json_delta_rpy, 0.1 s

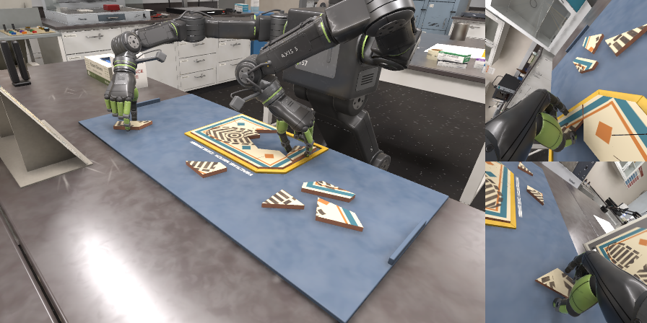R 638 -213 26, 1 1 -100, 61 79 2, 36, tips 15 12 124, 15 82 125, 7 44 74, -10 40 66, -21 39 60. L 384 204 29, -26 3 -96, 26 -96 -10, 21, tips 15 -21 124, 16 -70 125, 6 -45 63, -10 -43 56, -22 -42 51. Base. Camera 951 663 399, -56 -66 -49, -77 63 2

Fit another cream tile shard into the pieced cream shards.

{"right": {"grip": 0.35, "thumb": {"thumb_x": -0.2, "thumb_y": 2.8, "thumb_z": 0.8}, "index": {"index_x": -0.2, "index_y": -3.1, "index_z": 0.0}}, "left": {"grip": 0.07, "thumb": {"thumb_x": -0.3, "thumb_y": 1.8, "thumb_z": 0.1}, "index": {"index_x": -0.6, "index_y": -1.4, "index_z": 0.3}}}
